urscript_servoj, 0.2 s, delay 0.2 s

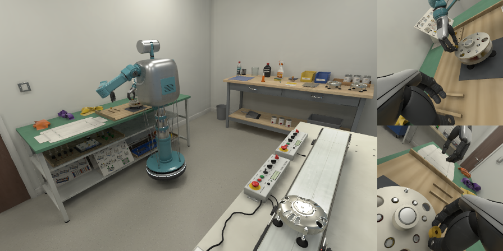R joints 71 17 -91 70 91 -43 -33, 495 7 105, 0 -1 -100, 21 98 -1, 17, tips 14 29 124, 24 61 126, 6 61 125. L joints 26 61 -32 112 70 -58 -12, 431 275 166, 0 0 -100, -71 70 0, 34, tips 15 -22 124, 24 -71 125, 7 -71 125. Torso joints 411. Base. Camera -1534 1246 739, 62 -67 -41, -75 -66 -4
servoj([1.2412, 0.2994, -1.5924, 1.2285, 1.5959, -0.7527, -0.5676]) # right
rq_move(209) # right
set_thumb([0.014, 0.029, 0.124]) # right
set_index([0.024, 0.061, 0.126]) # right
set_middle([0.006, 0.061, 0.125]) # right
servoj([0.4496, 1.0627, -0.5541, 1.9564, 1.2264, -1.0135, -0.2101]) # left
rq_move(165) # left
set_thumb([0.015, -0.022, 0.124]) # left
set_index([0.024, -0.071, 0.125]) # left
set_middle([0.007, -0.071, 0.125]) # left
set_torso([0.411])
set_base([0.000, 0.000, 0.0000])

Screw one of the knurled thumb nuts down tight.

servoj([1.2824, 0.3528, -1.7153, 1.4862, 0.9219, -0.7049, 0.5524]) # right
rq_move(249) # right
set_thumb([0.016, 0.039, 0.121]) # right
set_index([0.023, 0.055, 0.124]) # right
set_middle([0.006, 0.055, 0.122]) # right
servoj([0.4506, 1.0654, -0.5528, 1.9614, 1.2259, -1.0157, -0.2060]) # left
set_index([0.024, -0.072, 0.126]) # left
set_torso([0.410])
set_base([0.000, 0.000, -0.0001])
